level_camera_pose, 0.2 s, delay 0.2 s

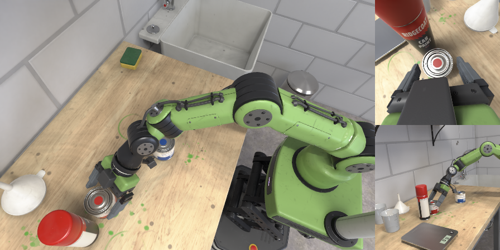R -176 610 122, -50 74 -45, -67 0 74, 94. Camera 1578, 7 86 51, 100 -8 0
R456653280450574455433500574094

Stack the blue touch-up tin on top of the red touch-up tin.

R461643285450574455433500574094
